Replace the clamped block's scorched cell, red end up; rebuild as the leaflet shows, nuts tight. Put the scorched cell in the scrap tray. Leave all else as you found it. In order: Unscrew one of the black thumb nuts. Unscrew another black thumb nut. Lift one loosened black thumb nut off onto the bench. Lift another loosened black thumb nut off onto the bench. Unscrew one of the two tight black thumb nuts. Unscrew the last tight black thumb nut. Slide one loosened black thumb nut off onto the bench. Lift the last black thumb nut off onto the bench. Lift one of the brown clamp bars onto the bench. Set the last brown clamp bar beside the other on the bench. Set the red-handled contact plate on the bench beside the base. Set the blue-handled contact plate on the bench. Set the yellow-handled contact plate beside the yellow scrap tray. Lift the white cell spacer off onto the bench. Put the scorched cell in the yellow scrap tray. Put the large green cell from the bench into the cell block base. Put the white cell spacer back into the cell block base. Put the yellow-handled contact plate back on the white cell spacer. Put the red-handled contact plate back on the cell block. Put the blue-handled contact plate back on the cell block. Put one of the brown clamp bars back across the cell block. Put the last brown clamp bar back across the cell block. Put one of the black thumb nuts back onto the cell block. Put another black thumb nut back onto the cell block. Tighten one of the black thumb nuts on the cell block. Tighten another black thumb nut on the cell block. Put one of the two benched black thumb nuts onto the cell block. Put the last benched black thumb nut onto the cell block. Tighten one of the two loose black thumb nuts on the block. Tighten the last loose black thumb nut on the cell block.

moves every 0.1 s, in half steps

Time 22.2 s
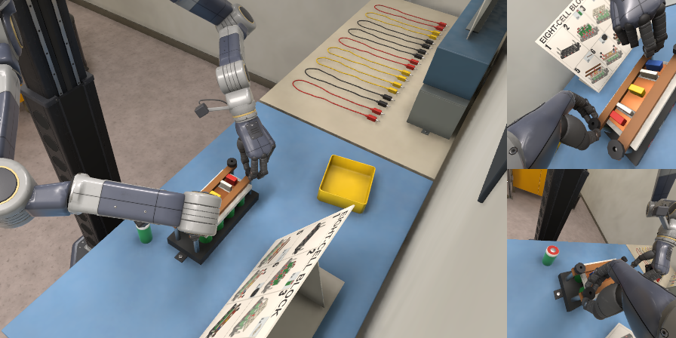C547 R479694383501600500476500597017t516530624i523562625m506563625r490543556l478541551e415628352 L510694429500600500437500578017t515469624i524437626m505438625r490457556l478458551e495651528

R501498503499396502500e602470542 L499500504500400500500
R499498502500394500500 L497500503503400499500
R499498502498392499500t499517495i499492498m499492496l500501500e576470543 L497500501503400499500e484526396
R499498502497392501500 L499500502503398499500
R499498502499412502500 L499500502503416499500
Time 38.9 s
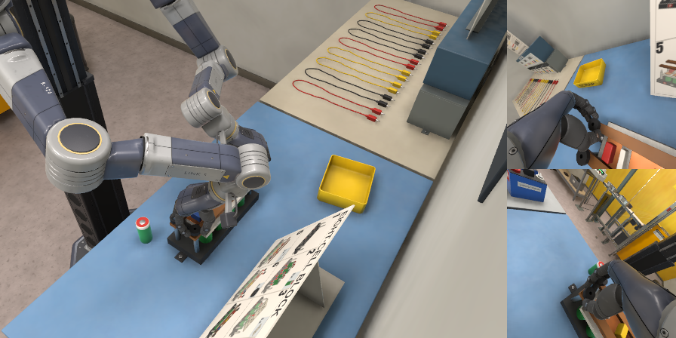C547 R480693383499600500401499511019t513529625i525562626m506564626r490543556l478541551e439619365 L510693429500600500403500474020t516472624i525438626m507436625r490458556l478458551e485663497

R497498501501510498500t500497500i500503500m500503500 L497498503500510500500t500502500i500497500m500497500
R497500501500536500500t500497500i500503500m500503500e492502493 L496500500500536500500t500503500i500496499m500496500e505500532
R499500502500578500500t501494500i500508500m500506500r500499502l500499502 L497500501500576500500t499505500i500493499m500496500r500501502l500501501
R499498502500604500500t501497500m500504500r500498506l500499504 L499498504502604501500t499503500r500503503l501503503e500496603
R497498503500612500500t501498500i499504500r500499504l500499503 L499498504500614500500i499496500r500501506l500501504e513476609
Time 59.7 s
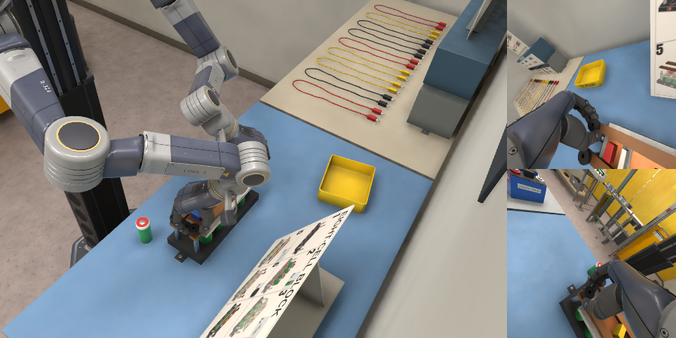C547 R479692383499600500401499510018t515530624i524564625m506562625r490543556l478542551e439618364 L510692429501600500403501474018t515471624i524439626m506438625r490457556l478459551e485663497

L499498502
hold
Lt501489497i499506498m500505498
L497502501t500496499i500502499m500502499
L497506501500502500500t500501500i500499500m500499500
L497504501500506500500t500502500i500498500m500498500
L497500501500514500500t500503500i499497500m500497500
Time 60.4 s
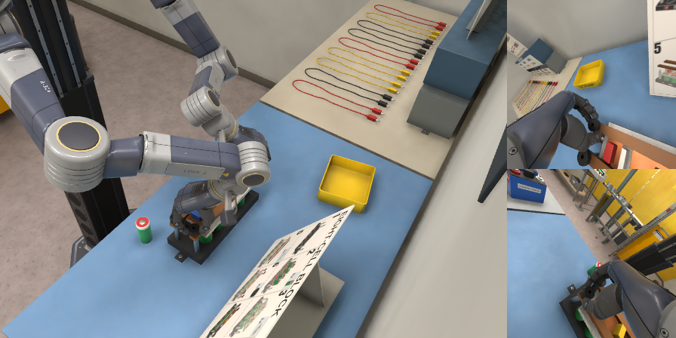C547 R479692383499600500401499510018t515530624i524564625m506562625r490543556l478542551e439618364 L510693428501600500403501477022t515473625i524437626m506436625r490457556l478459551e485663498

L497498501500546500500t500504500i500496500m500496500e501502543
L497500503500580500500t500504500i500492500m500494500r500502504l501502502
L498500506500598500500t500502500i500494500m500496500r500501503l500502505e497496595
L499498504500602500500i500497500r500503504l500502505
L501498503500600500500r500501505e527462589
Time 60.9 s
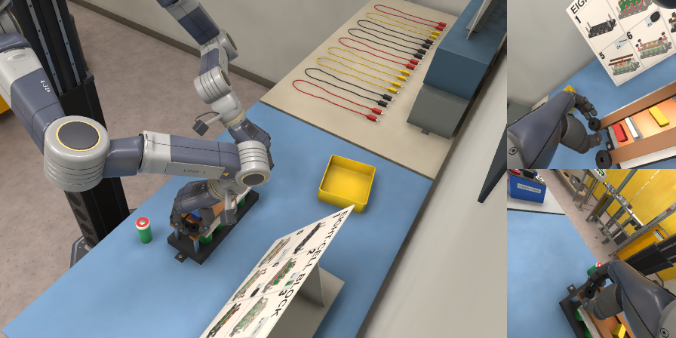C547 R479692383499600500401499510018t515530624i524564625m506562625r490543556l478542551e439618364 L510693429500600500416500554032t514477625i524430626m506430625r490460560l478461556e485662518

L502496501500600500500
L502496501500600500500r500500504l501500502
L501498498499598502500
L500498500499592502500r500500502
L497498501499586502500l500500502
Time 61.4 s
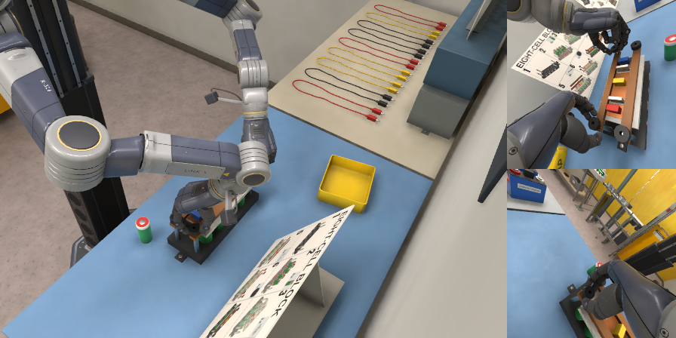C547 R480692383499600500401499510018t515530624i524564625m506562625r490543556l478542551e439618364 L510693429501600501491499600032t514477625i524430626m506430625r490460566l479461558e500643532

L498498499497568501500
L499498497497534501500
hold
hold
hold
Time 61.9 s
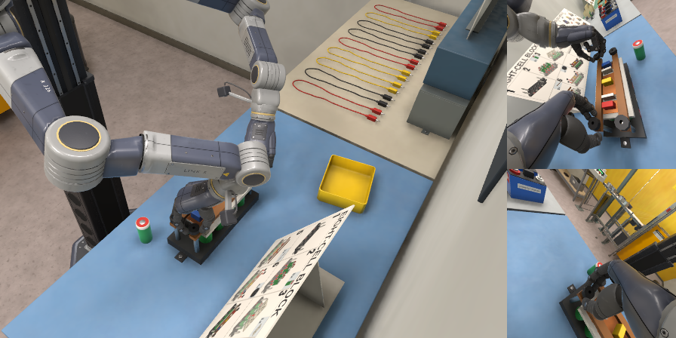C547 R479692383499600500401499510018t515530624i524564625m506562625r490543556l478542551e439618364 L510693429500600500514500599032t514477625i524430626m506430625r490460566l479461560e505637531

hold
L496498499t501494500i500506500m500505500
L496496499
Rt501508498 Lt500494500i500506500m500505500
Lt500495500i500506500m500505500
L496498500500498500500t500500499i500502500m500505500
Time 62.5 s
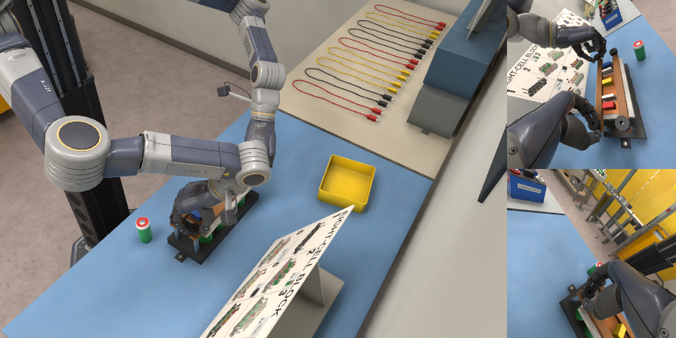C547 R479692383499600500401499510018t516530624i524564625m506562625r490543556l478542551e439618364 L510693429500600500514500599021t515471625i524436626m506436626r490460566l479461560e505637531

Lt500498499i499503499m500501499
L498498499t501491498i499504499m500502499r500500499l500500499
L500498500501492498500t502485497i499507498m500504498r500500497l501500498
L500496500501464498500t502483496i499508498m500506498l501500497
L498496499500434500500i498509497r500500497
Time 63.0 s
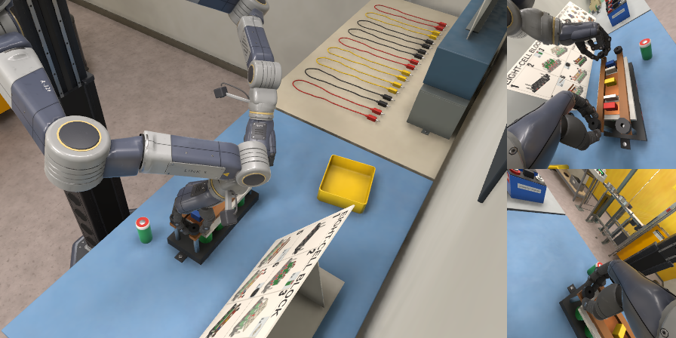C547 R479692383499600500401499510018t516530624i524564625m506562625r490543556l478542551e439618364 L510693429500600500501500600018t515470625i524437626m507437625r490460564l479461558e504638532

L498498499500418500500i498510497m499507497r500500497l501500497
L497500501498408499500r500500497
L497500501498402499500r500500497l500499498
L496500500501398498500t501484495m500505498r500500497l500500498e446574433
L496500500501396498500
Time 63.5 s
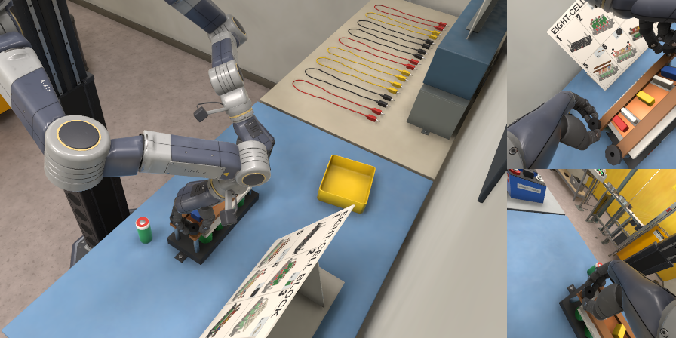C547 R479692383499600500401499510018t516530624i524564625m506562625r490543556l478542551e439618364 L510693429500600499424500565018t515470625i524437626m506438625r491460559l479461554e489657524

L496498500501396498500r499499498l500499498e475540401
L496498500502396501500
L497496501502398501500e505502391
L496496500502418501500m500506498r500499499l500499499
L496496500503458499500
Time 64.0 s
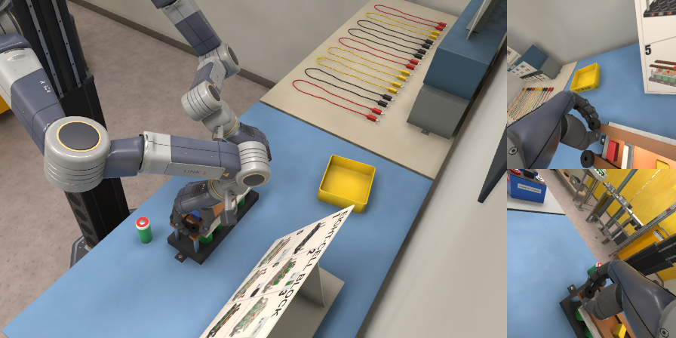C547 R479692383499600500401499510018t516530624i524564625m506562625r490543556l478542551e439618364 L510692428500600499402500479018t514470624i524437626m506437625r490459557l479459552e486662499

hold
L497500503500498500500t502487496i499508497m500505498r500499499l500499499
Lt501489497i499507498m500504499
Lr500499499
R498498499 L499498502
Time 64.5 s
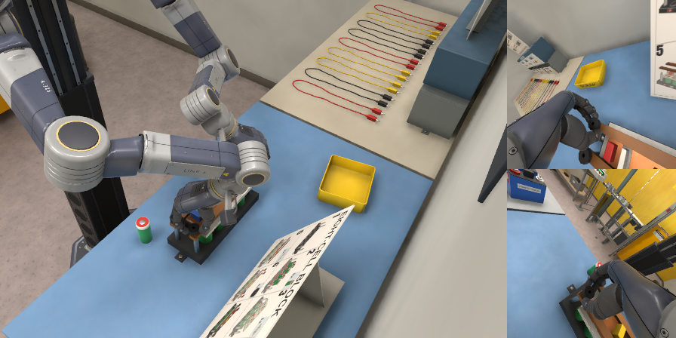C547 R479692383499600500401499510018t516530624i524564625m506562625r490543556l478542551e439618364 L510692428501600499404500474018t514470624i524437626m507437625r490458556l478458551e486662497

R498494499 L499494502t502489497
R500490500500508500500 L500490500500508500500
R503488499500522500500e501494498 L503488497500526500500
R506488496498540499500e497500497 L508490496500550500500
R511492493498560499500e489508494 L511492493500572500500e511494562
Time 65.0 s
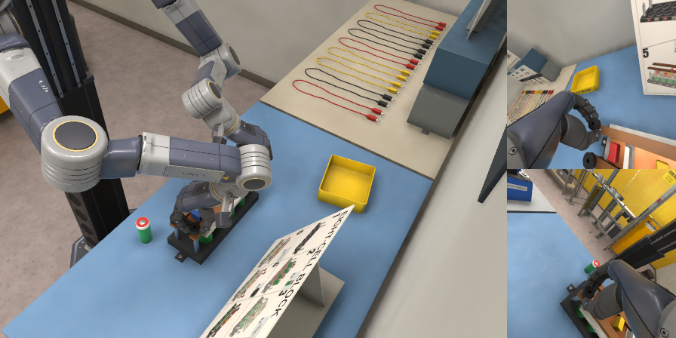C547 R480690382499600499404499527018t516530624i524564625m506562625r490543556l478542551e438617363 L511690428500600500400500494018t515470624i524437626m507437626r490457556l478458551e487662501

R514496492500576500500e481512487 L514494490500590500500e514488576
R518496487500588500500t501509498i499495499e471516481 L517496489500602500500t501487496i498509497m499506497e519480582
R520496486501594498500t501510497i498494498m500496498e460518475 L518496487500608500500t502485496e527464581
R518498485499596497500t501512497i498493498m500495498e447520470 L517498489500610500500i498510497e542446569
R516502487498592499500e443520470 L517500489500604500500t502484496e554436550
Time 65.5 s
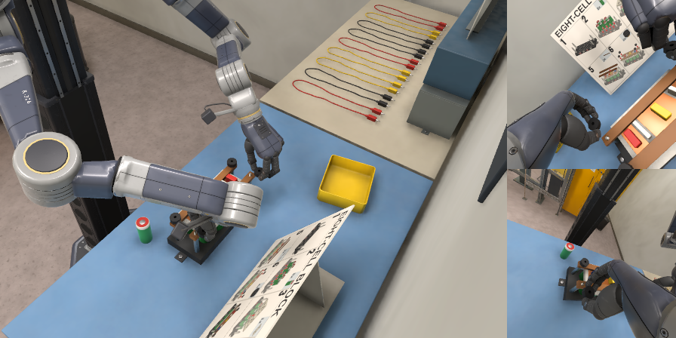C547 R486689378499600499455500589018t516530624i523564625m506562625r490543556l478542551e428621357 L516689424500600501437499578018t515470624i524437626m506438625r490457556l478458551e494654522

R515508489500584500500e443522475 L516504491497592501500e556436527
R514514490501578498500e444524479 L516508491497586501500e549442506
R514526492499572497500e445528486 L516518491497582501500e544448485
R512540492498570499500e450532492 L515528489499578502500e537462463
R510550491500566500500e456534498 L515538489499576502500e525486445
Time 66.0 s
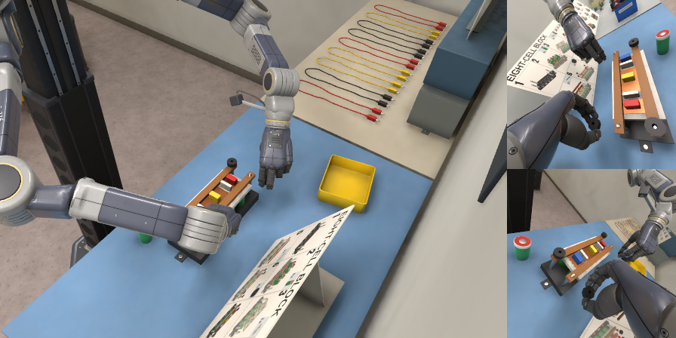C547 R490694376499600499521501598017t516530624i523564625m506562625r490543556l478542551e413628352 L520693422501600501507499600018t515470625i524437626m506438625r490457556l478458551e507639522

R507566492501552498500e467540507 L512560490497570501500e511508431
R506578496499538497500e483542517 L509584493498560499500e500516425
R503568499498522499500e497534518 L503580497498538499500e495518440
R497548501e504524517 L501556498498516499500t501485495
R497526503t500510497i500494498m500496499e507514511 L499530502
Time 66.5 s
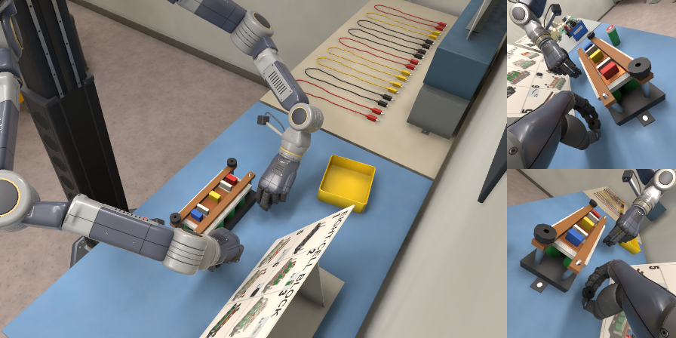C547 R492713374499600500555501583017t516531624i523564625m506562625r490543556l478542551e408637355 L523713420500600500555500583018t515470625i524437626m506438625r490457556l478458551e507642507

R499508504t500508498i500495499m500497500e504504506 L499510502t500489497i499508498m500503499
Rm500497499e504500501 Lt501489497
R497500501
R498500499500502500500
hold
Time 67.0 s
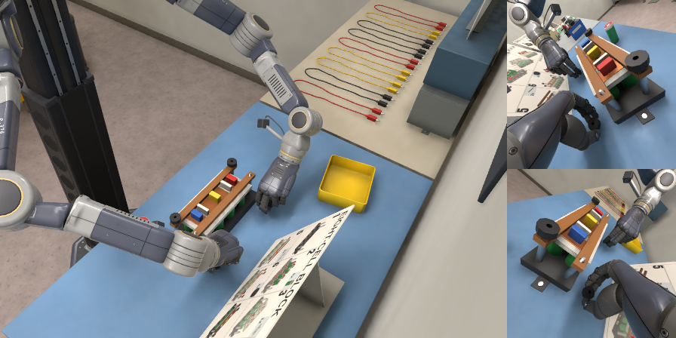C547 R492714374499600500556501583018t516530624i524564625m506562625r490543556l478542551e408638356 L523714420500600500555500583018t514470624i524437626m506437625r490457556l478458551e507643506

hold
hold
L497498503500502500500
R499496504
hold
R497498501
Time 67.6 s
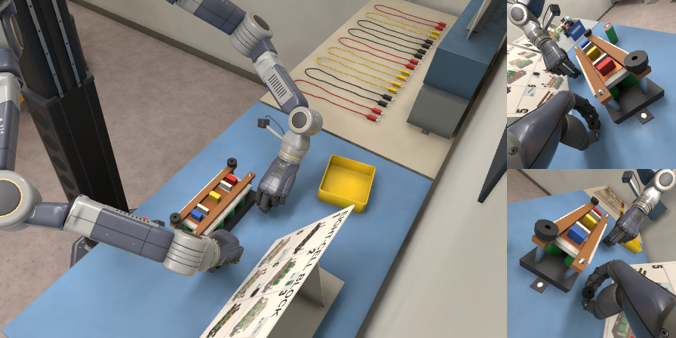C547 R492714374499600500556501583018t516530624i524564625m506562625r490543556l478542551e408638356 L523714420500600500556500583018t514470624i524437626m506437625r490457556l478458551e507643506

hold
hold
hold
R499512502501500498500 L499514502
R500524500 L499526502
R500520500499500497500 L497522501
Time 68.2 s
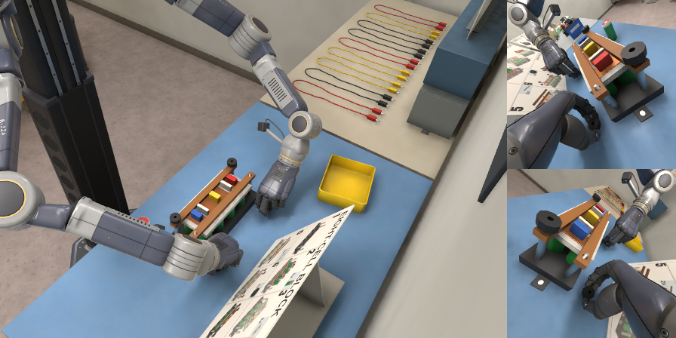C547 R492718374500600500556500583018t516530624i524564625m506562625r490543556l478542551e409640357 L523718420500600500556500583018t514470624i524437626m506437625r490457556l478458551e506644505

R499508502 L497508501
hold
R497500501 L499502504t502487497i498509497m500504499
L499502502
hold
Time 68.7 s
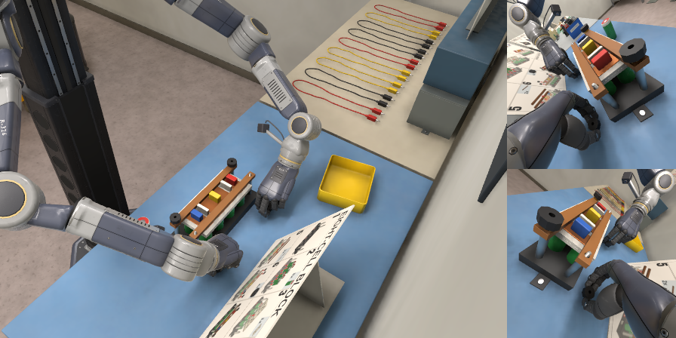C547 R492718374501600500556500583019t516530624i524565625m506563625r490543556l478542551e409640357 L523718420500600499556500583019t514471625i524437626m506437625r490457556l478458551e506645505

Rt500506498i499496499m500498499 Lt502489497i499507498
Rt500502500i500499500m500499500 Lt501496499i500502499m500501499
Rt500499500i500501500m500501500 Lt500501500i500499500m500499500
Rt500498500i500502500m500502500 Lt500502500i500498500m500497500
Rt500497500i500503500m500504500 Lt500503500i500497500m500496500
Rt500496500i500504500m500505500 Lt500504500i500496500m500495500
Rt500496500i500504500 Lt500506500i499492500m500496500r500500503l500502504
Rt500496500i500504500 Lt501506500m500497500r500501504l500501503
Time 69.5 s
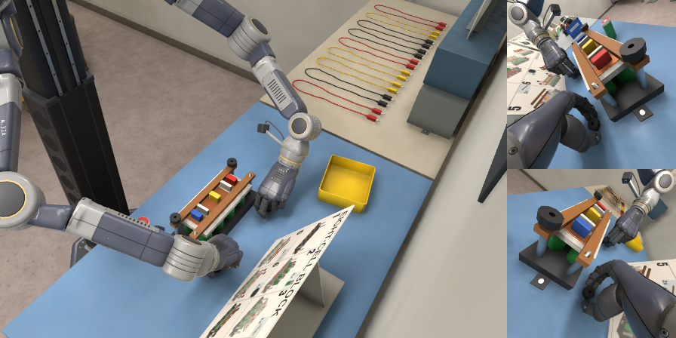C547 R492718374500600500556500583028t515525624i524569625m506568625r490543556l478542551e409640357 L523718420500600500556500583030t514476624i524431626m506431625r490458557l478459553e506645504

Ri500503500 Lr500502507l501502506
Rt500499500 Lr500501504l501501503
Li500499500r500500504l500500503
Lt501501500r500500502l500500502
Rt500501500 Lt501500500r500501503l500501503
R497494501 L497494501t501493499i500503499m500502499l501501502
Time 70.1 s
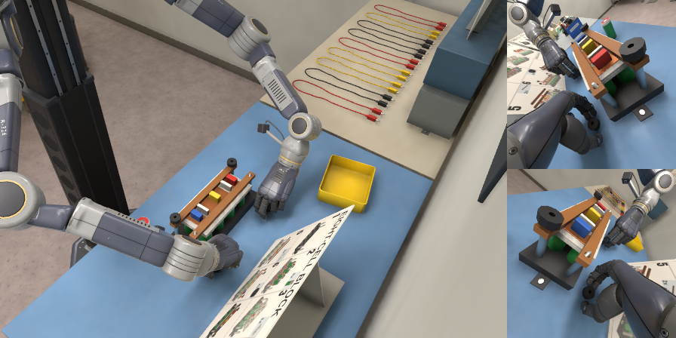C547 R492718374500600500556500583031t515524624i524571625m506569625r490543556l478542551e409640357 L523718420500600500556500583035t515479624i523428625m506430625r490459564l478461558e506645505

R497488501i500499500 L497488501t501488498i500506499m500505499r500500498l501500498
R497482501i500498500m500501500r500499504l500499503 L499484502t501485497i499508499m500506499
R497480501t500499500r500499503 L497478501t499503501i500499501m500498501r500500501l500500501
R497472503r500498507l501498506 L497468503t499508502r500500502l500500502
R497460503502502501500r500499504l500499503e497478486 L497454503500502500500t499509502i501496501m501495501
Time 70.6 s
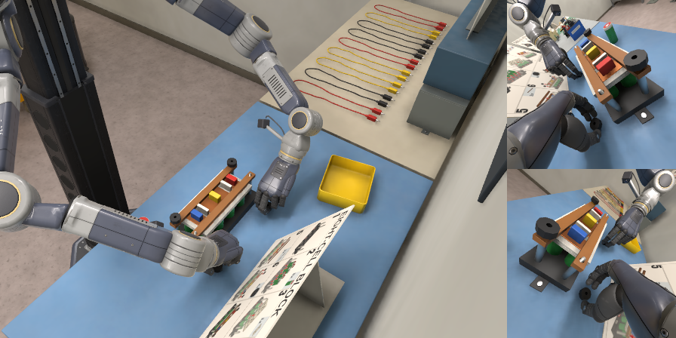C547 R492713374501600499556500583030t515524624i524570625m506569625r490541560l478540554e407639356 L523713420500600500556500583027t515473624i523431626m506432625r490460565l479461559e507643507

R496440505502508501500 L494434504500512500500t499504500i500499500m500498500r500500501l500500501
R492422505500516500500r500500502l500500502 L486414508500524500500t500501500e525460501
R481412512500536500500 L475408516500550500500t500499500m500501500e530450488
R470410519500556500500r500500502 L466412522502574501500t500499500e530448466
R466432523500564500500r500500502l501500502 L464436521502578501500e521458455
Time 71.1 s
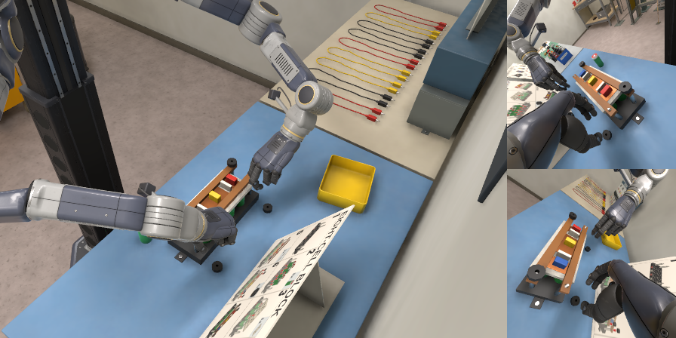C547 R489693376500600499576500565031t515524624i524570625m506570625r490541564l478539558e395628348 L518692423501600500582500557032t515477625i523430626m506430625r490460566l479461560e513633506

R464460527502566501500e441484491 L464464521500576500500e514468452
R466476528502566501500e442540517 L466480522500574500500e509474452
R466484528502568501500e449568532 L468488522502574501500e504478450
R467490526500572500500e464568538 L468494522502576501500e502482449
R462498526500578500500e478576547 L463498525502582501500e497482450
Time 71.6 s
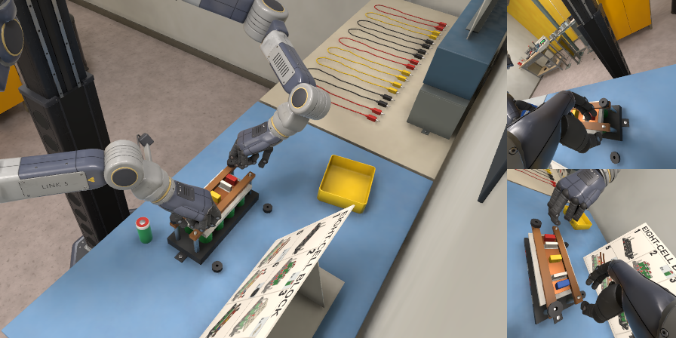C547 R479686383500600500600500506031t515524624i524570625m506570625r490541565l479539559e380637352 L510686429501600499599499489031t515476625i523430626m506430625r490460566l479461560e515626494

R459502530499586502500 L460500528502592501500e497484452
R459502530499586502500 L460502528502594501500e500470455
R462502526500580500500 L461504524500588500500e505450457
R468506522499566502500 L469504520500572500500e504454465
R474510518499548504500 L477506517502552501500e499474474
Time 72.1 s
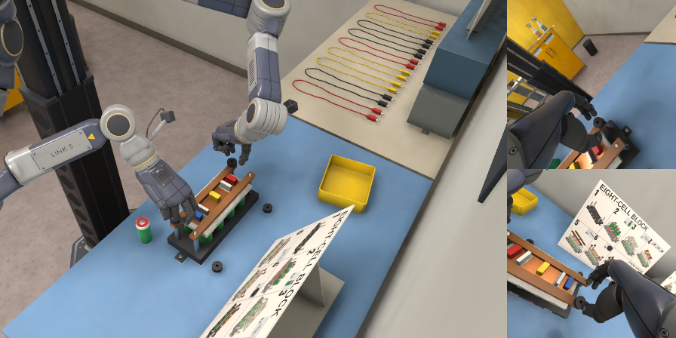C547 R469686389502600501578499437031t515524624i524570625m506570625r490541565l479539559e381656368 L500687435501600499560499420031t515476625i523430626m506430625r490460566l479461560e516616484

R482512513499530504500 L485506511502532501500
R491510507 L493504506500514500500
R497506503499504502500
hold
L497500501
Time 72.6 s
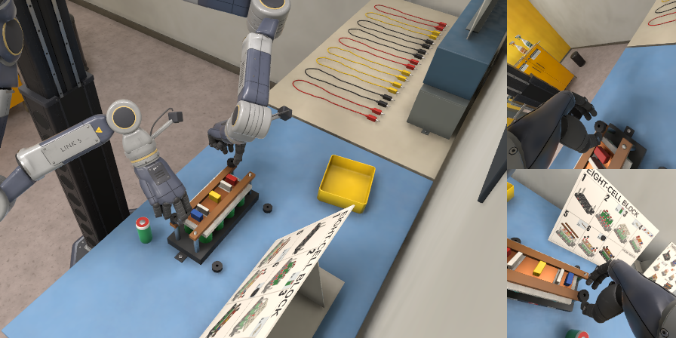C547 R467688391501600500568500427031t515524624i524570625m506570625r490541565l479539559e383659372 L498688436500600500547500412031t515476625i523430626m506430625r490460566l479461560e516615482

hold
hold
R497502501500504500500 L499502502500494500500
R499506502499512502500 L499504502500482500500
R499514502499514502500 L499510504500476500500
R499522502499510502500 L500518504500478500500
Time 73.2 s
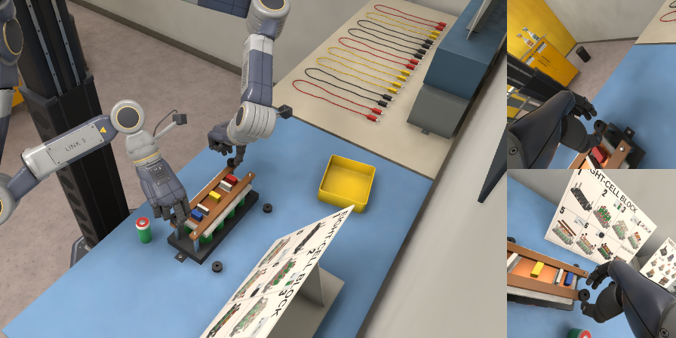C547 R467690391500600500563500422031t515524624i524570625m506570625r490541565l479539559e385661374 L498689436500600500557500418031t515476625i523430626m506430625r490460566l479461560e516617484

R499522502 L499522502500486500500
R497520501500502500500 L497524501
R497512501 L497518501
R497504501
hold
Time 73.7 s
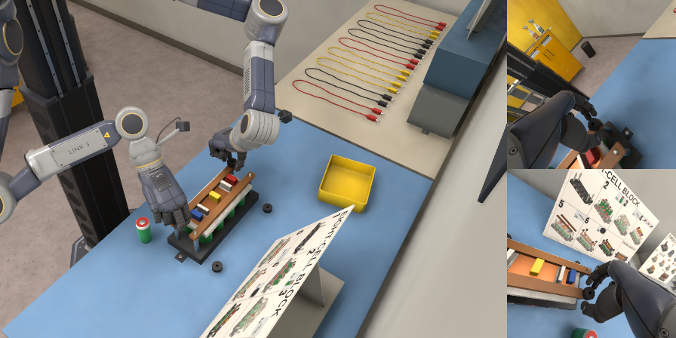C547 R467694391499600500561500421031t515524624i524570625m506570625r490541565l479539559e384662375 L498694437500600500562500421031t515476625i523430626m506430625r490460566l479461560e515621484

hold
Rm500499500 Lt500499500i500501500m500501500
Rt500504500i500496500m500495500 Lt500494500i500506500m500505500
hold
R499500502500498500500t500504500i500495500m500495500 Lt500495500i500506500m500505500
Rt500504500i500495500m500495500 L497498501500498500500t500495500i500506500m500505500
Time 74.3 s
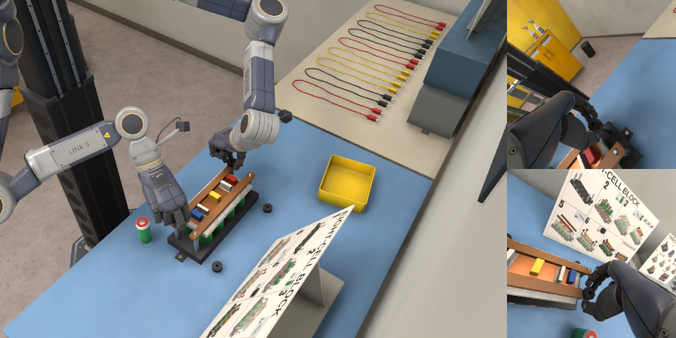C547 R467694391499600500561500421023t515527624i524566625m506565625r490541565l479539559e384662375 L498694437500600500562500421022t515471625i523435626m506435625r490460566l479461560e515621484

Ri500495500m500499500 Lt500500499i500501500m500505500
Rt499501500i500495500 L499500502t500495499i500504499m500502499
R497500503500498500500t500503499i499498499m500497498 L499500502500498500500t501488496i499507497m500504497r500500498l500500498
R495500502500490500500t501510497i499496498m500493497r500500498l500500498 L499500502500490500500t501485496i499508497m500505497r500500497l501500497
R496498500500452500500t501513496i498494498m499491497r500500497 L499498502498456499500e506506530
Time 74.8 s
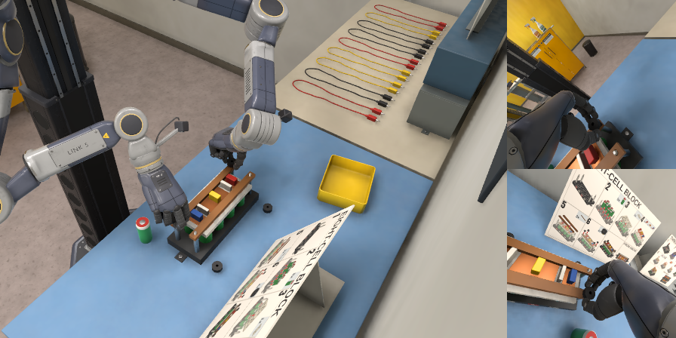C547 R467694391499600500564500423019t516530624i524563625m507564625r490541565l479539559e383661374 L498694437500600501565500424018t515470624i524437625m507437625r490460564l479461558e515621485

R497496501500410500500t501514496i499493498l501500497 L497498501498418499500m499506498r500500497l501499497
R498496499500392500500t499512497i499494498m500493498r500500497e449384398 L497498501500400500500t503486496i498508498r500500497e505524579
R501494498503392499500t499513496i499493498m500493497r500500497l501500498 L497496501499400502500t503485496i498509498m499507498l500500498
R503492497503408499500t499515496i498492498m500492497l500500498 L497496501499414502500t503485496r500500497l500500498e496520580
R504492495503424499500t499516495i498492497m500491496r500500497l500500498 L497498501500430500500l500500498
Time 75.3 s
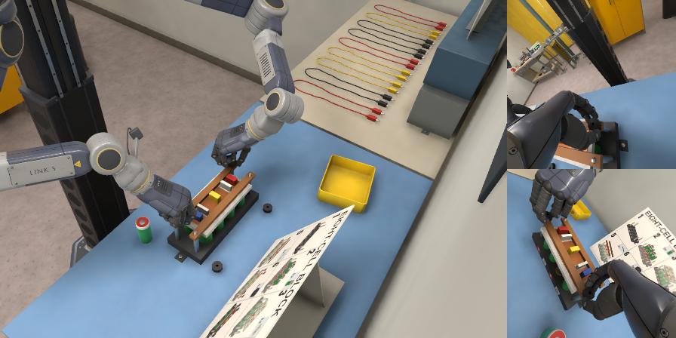C547 R468694391498600499600502503017t517530624i524562625m506563625r490541561l479539555e375631350 L498694437500600500600500497018t515470624i524437626m506438625r491460560l479460554e516627505

R506492496501432498500l500500498 L497498501498438499500
R506492496501442498500i499492497m500492497r500501497l500501498 L497498501498446499500r499499498l500499498e490512556
R504492495501450498500 L497498501500452500500
R504492495499454497500 L497498501500456500500
R503494497500454496500t497516495r499501499l500501499e501518503 L497498501500458500500m500505498r500499499l500499499
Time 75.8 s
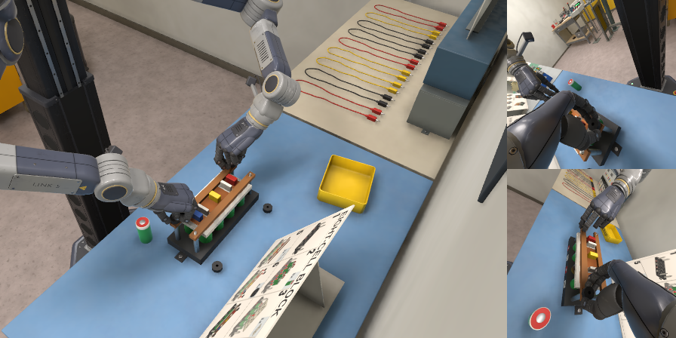C547 R468694391498600499584502554017t518530624i524563625m506562625r490541557l479540552e389604342 L498694437500600500589500547018t515470624i524437626m506438625r490459557l479459552e513630520

R502496501501442498500e479582511 L497498501500448500500
R497496503501428498500 L498498499500434500500t503484495i498509497r500499499
R495496502503418499500t496516495r500501499l500501499 L498498499500426500500t503483494i498510496m500506497r500499499e476504557
R497498503502412501500 L497498501501420498500t503482494
R499498502500408500500 L497498501501416498500t503481494m500506497r500499499e465520549
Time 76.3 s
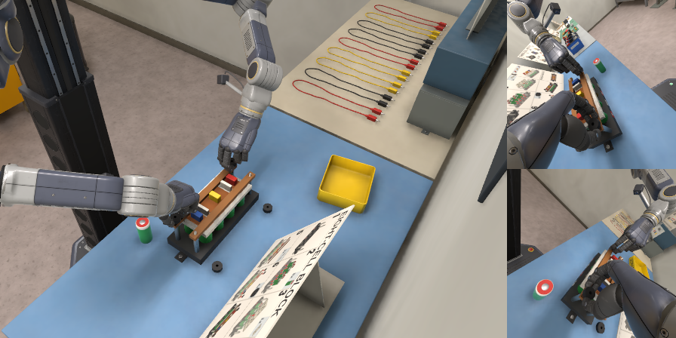C547 R467694391500600500531501595017t515531624i524562625m506563626r490543556l478542551e392619344 L498694437500600501544499590017t515470624i524437625m506438625r490458556l478458551e507631534

R499498502500408500500 L500496500498414499500i498511496e447550538
R499498502500406500500 L500496500498412499500e436570523
R499498502500402500500 L499498502500410500500
R499498502499398502500e601484533 L499498502500406500500
R499498502499394502500e602474540 L499498504501402498500
